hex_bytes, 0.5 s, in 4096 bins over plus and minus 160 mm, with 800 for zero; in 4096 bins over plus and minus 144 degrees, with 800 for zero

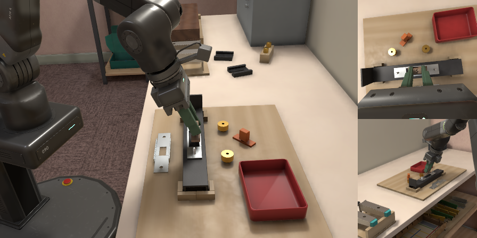R 11 399 605, 39 92 -1, -4 0 -100, 20. Camera 482, -3 53 85, 100 6 0

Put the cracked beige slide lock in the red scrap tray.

B8FB8C9017837EB92CE13
